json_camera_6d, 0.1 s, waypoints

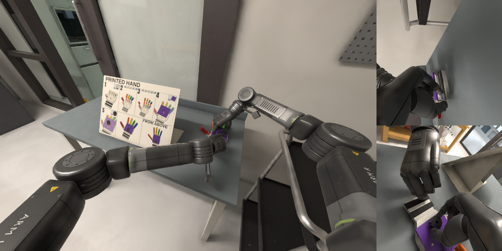R 160 48 643, -2 78 62, -98 10 -16, 13, tips 15 29 124, 15 68 125, 7 45 63, -10 43 56, -22 42 51. L 108 99 599, -18 10 98, -97 13 -19, 5, tips 15 -32 125, 15 -61 125, 6 -44 74, -10 -40 66, -21 -40 60. Base. Head -14 32. Camera 471, 3 -78 -62
{"right": {"position": [0.160, 0.048, 0.643], "rotation": [0.185, 0.613, -0.768, -0.983, 0.098, -0.158], "gripper": 0.013, "thumb": [0.015, 0.029, 0.124], "index": [0.015, 0.068, 0.125], "middle": [0.007, 0.045, 0.063], "ring": [-0.010, 0.043, 0.056], "little": [-0.022, 0.042, 0.051]}, "left": {"position": [0.108, 0.099, 0.599], "rotation": [0.149, 0.986, -0.074, -0.972, 0.132, -0.195], "gripper": 0.005, "thumb": [0.015, -0.032, 0.125], "index": [0.015, -0.061, 0.125], "middle": [0.006, -0.044, 0.074], "ring": [-0.010, -0.040, 0.066], "little": [-0.021, -0.040, 0.060]}, "base": [0.000, 0.000, 0.000], "head": [-0.240, 0.551]}

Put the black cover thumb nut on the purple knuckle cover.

{"right": {"position": [0.160, 0.048, 0.644], "rotation": [-0.003, 0.620, -0.784, -1.000, -0.021, -0.013], "gripper": 0.000, "thumb": [0.018, 0.050, 0.117], "index": [0.018, 0.048, 0.119], "middle": [0.007, 0.045, 0.063], "ring": [-0.011, 0.043, 0.056], "little": [-0.021, 0.041, 0.052]}, "left": {"position": [0.108, 0.102, 0.601], "rotation": [0.146, 0.985, -0.088, -0.972, 0.126, -0.200], "gripper": 0.005, "thumb": [0.016, -0.032, 0.125], "index": [0.015, -0.063, 0.126], "middle": [0.006, -0.043, 0.074], "ring": [-0.009, -0.040, 0.066], "little": [-0.022, -0.040, 0.060]}, "base": [0.000, 0.000, 0.000], "head": [-0.234, 0.547]}
